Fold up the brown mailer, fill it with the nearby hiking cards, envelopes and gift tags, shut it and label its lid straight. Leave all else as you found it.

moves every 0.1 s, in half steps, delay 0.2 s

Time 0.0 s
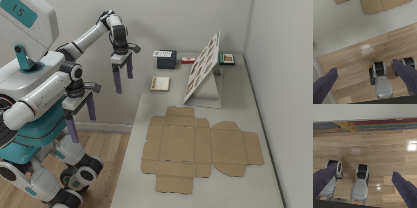C536 R425684467500600500470500405128e385629404 L458683547500600500470500405128e438628618

hold
E510500
E532501
E558502
E570503
E561503
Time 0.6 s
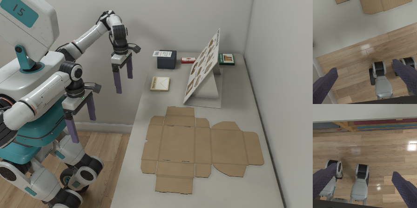C536 R425684467500600500470500405128e385629404 L458683547500600500470500405128e438628618

hold
hold
hold
hold
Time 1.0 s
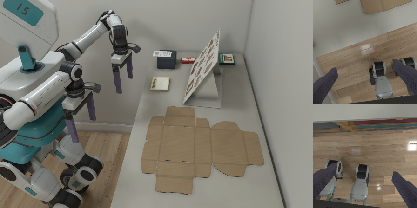C536 R425684467500600500470500405128e385629404 L458683547500600500470500405128e438628618

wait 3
B499500502
B497500509
B494500520
L500500502 B491500531
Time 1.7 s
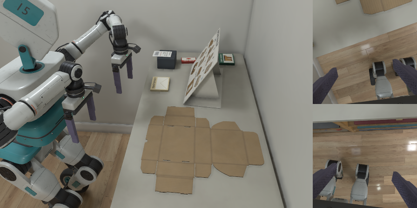C536 R425684467500600500470500405128e386629405 L458683547500600500470500405128e436628619

B488500541
R499500502 B486499550
L499500502 B483499559
B481499566
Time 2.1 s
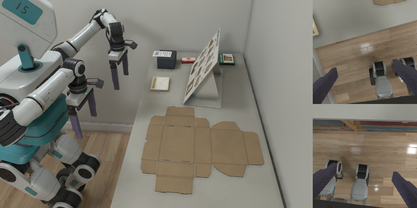C536 R426684476500600500480500402128e395629411 L451684560500600500480500402128e420628630

B479499571
R502500501 B478498575
B478498577
B478498578
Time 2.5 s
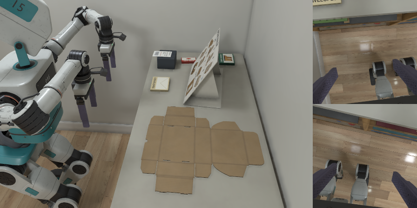C536 R426684495500600500501500400128e409629425 L433684582500600500501500400128e386628644

B478498577
B478499575
B479499571
B481499566
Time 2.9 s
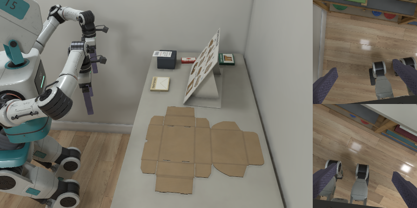C536 R420684517500600500527500404128e421629443 L404683603500600500527500404128e347628651

B483499559
B485499551
B488499542
R499500498 B491500532
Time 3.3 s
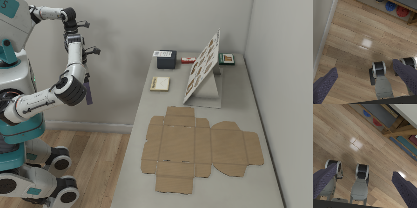C536 R413684531500600500542500409128e427629459 L383683612500600500543500410128e316629650

L502500499 B494500521
B497500510
R502500499 B504500506
L502500499 B517500514
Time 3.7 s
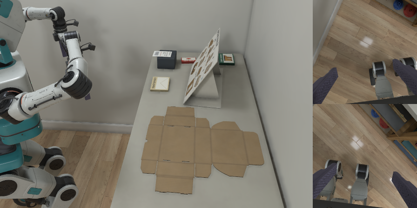C536 R408684537500600500550500414128e428629465 L371683615500600500550500414128e305628648

R503500501 B531501527
B544502539
B553502547
B558502552
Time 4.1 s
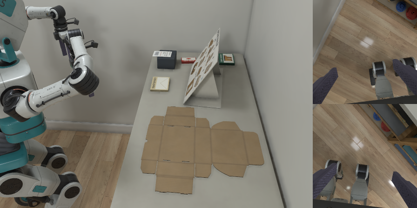C536 R415684546500600500555500417128e442629480 L374683623500600500555500417128e306628653

R501502502 B559503553
L498500501 B556503550
B549502544
B539501535
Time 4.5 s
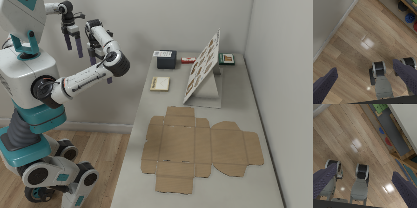C536 R432684580500600500569500427128e468629515 L378684648500600500569500428128e306628664

B526501524
B511501511
R497498497 L500498498 B503500499
B503500487
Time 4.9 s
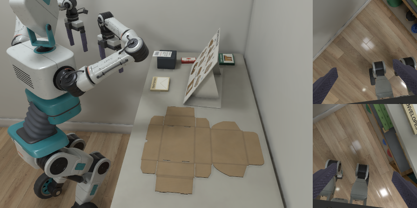C536 R438685595500600499574500433128e478629533 L379684659500600500574500433128e305628669

R502500500 B507500477
L502502501 B512500468
R502500500 L502500500 B516499459
B520499451
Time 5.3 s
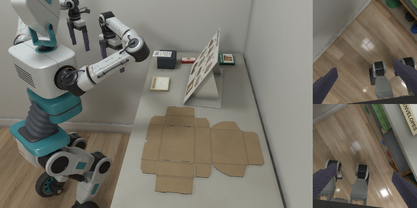C536 R442684592500600500570500428128e479629527 L387683659500600500570500429128e314628674

B523499443
B525499437
R499500498 L502500499 B526498431
B528498426
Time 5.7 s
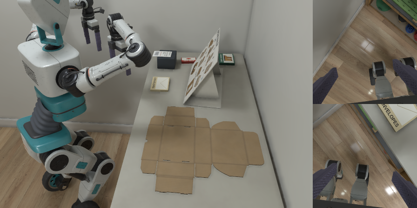C536 R455684583500600500557500418128e480629513 L412683659500600500557500418128e343628686

B529498423
B530498421
B530498420
R502500499 B530498421
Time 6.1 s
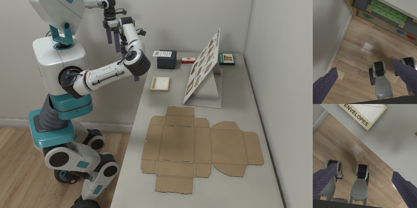C536 R468684569500600500539500408128e478629493 L441683652500600500539500408128e385628693

B529497423
B528498426
B526498430
B524499435
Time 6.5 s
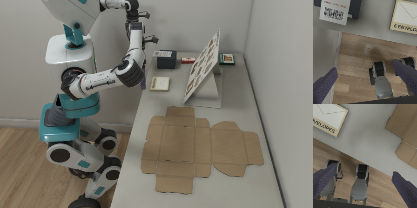C536 R479684551500600500516500401128e471629475 L473683637500600500516500401128e427628691

B522499442
B520499449
R499500502 B516499458
B512499467
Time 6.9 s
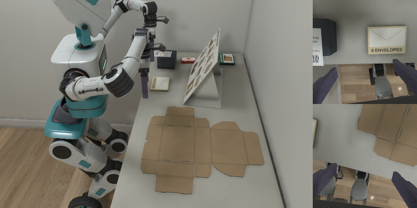C536 R485684532500600500495500400128e462629462 L497683619500600500495500400128e459628682

L499500502 B509500476
L499500502 B506500486
R501500503
L497500501
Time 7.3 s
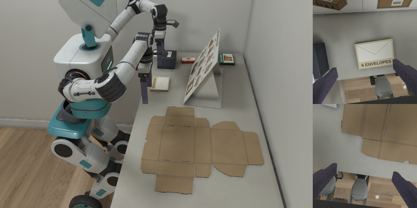C536 R486684526500600500488500401128e458629457 L504683611500600500488500401128e472628677

hold
hold
hold
L520506526500498496460
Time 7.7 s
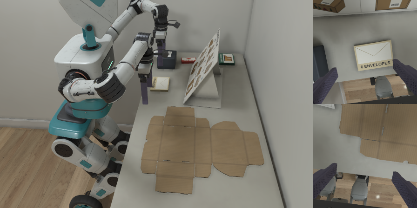C536 R486684526500600500487500401128e458629457 L504683611500600500487500401128e472628677

L540510556499496491460
L554516574498496488460
L561516584500496485500
L563518587500496485464e468530536
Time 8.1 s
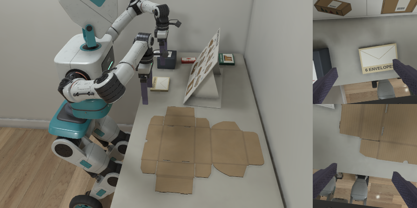C536 R486684526500600500487500401128e458629457 L510685618504600499489500401125e468633683

L563518587500494485500
L563516587501494483500
L565516588501494483500
L565516588500494485500
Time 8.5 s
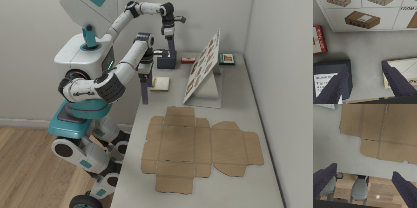C536 R486684526500600500487500401128e458629457 L526689640517599499493500400078e461641690

L563516587500496485500
L563516587501496483500
L563514587501494483500
L557512578502494486500e489506506
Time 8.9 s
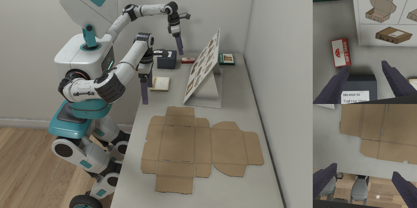C536 R486684526500600500487500401128e458629457 L540693659528596499497500400078e457647694

L546510562501496487500
L527504533
hold
L501500498
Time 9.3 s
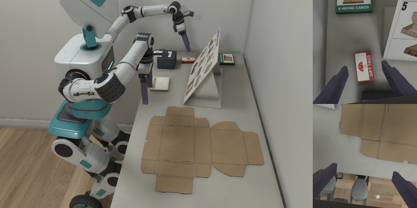C536 R486684526500600500487500401128e458629457 L549695672535594500500500400078e456648695

hold
L500500500
hold
L503516499
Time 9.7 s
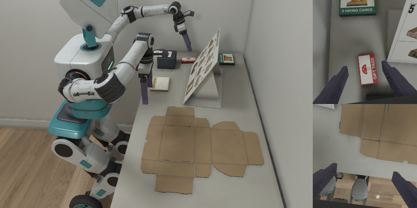C536 R486684526500600500487500401128e458629457 L549695672536593500500500400078e455648695

L503548497
L503574497500502500500
L503582497
L501572498
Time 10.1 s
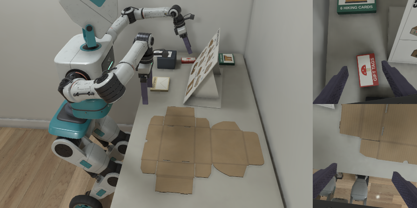C536 R486684526500600500487500401128e458629457 L550705672536593500499500400078e455651696

L500556500
L500534500
L500514500
hold
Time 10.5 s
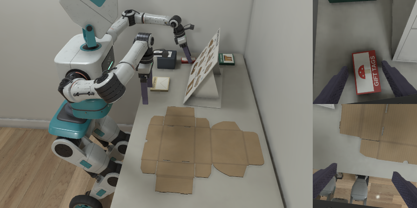C536 R486684526500600500487500401128e458629457 L550717672536593500499500400078e455654696

hold
L500500500500500500475
hold
hold
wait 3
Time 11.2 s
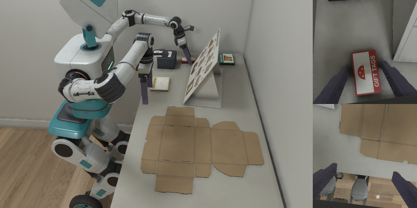C536 R486684526500600500487500401128e458629457 L550717672536593500499500400059e455654696

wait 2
L500494500500500500497
L500486500
L500468500
L500446500
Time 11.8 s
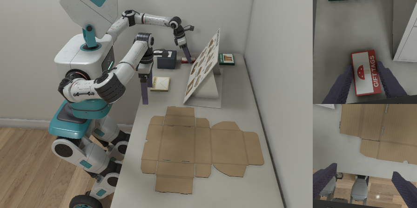C536 R486684526500600500487500401128e458629457 L550716672536593500499500400055e455654696

L501432498
L501428498e507478494
L500444500e504478495
L499474502
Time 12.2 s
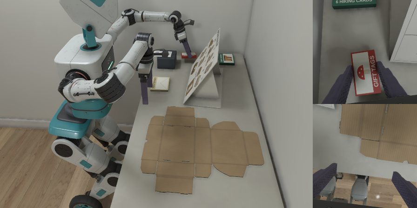C536 R486684526500600500487500401128e458629457 L550705671536593499499500400055e456650696

hold
hold
hold
L500478496
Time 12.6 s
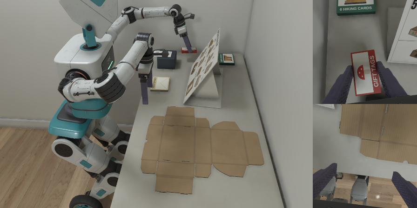C536 R486684526500600500487500401128e458629457 L550699672536593500499500400055e456649695

L498460490500494500500
L486466470500468500500
L475486451500442500500
L470498438500432500500
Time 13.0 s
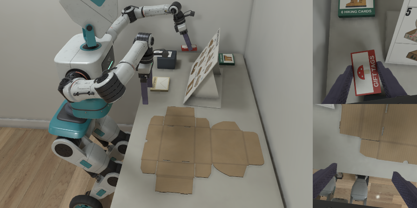C536 R486684526500600500487500401128e458629457 L548693667535593505515500401055e457647694

L467502434500430500500
L467506434500428500500e545462460
L465506433500428500500
L465506433499430502500
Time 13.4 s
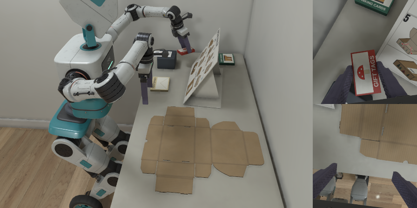C536 R486684526500600500487500401128e458629457 L541694653528593523563500422055e465641688

L463508433497430501500
L464508435498428499500
L465512438498432499500
L472526447500446500500e535488452
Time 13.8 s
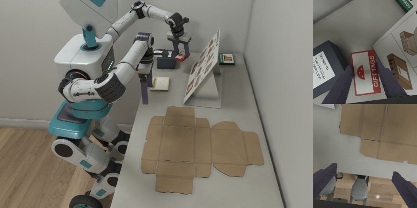C536 R486684526500600500487500401128e458629457 L534695640515593533591500459055e476635676

L479542461500462500500
L489560480498480499500
L497572492498494499500
L500570500
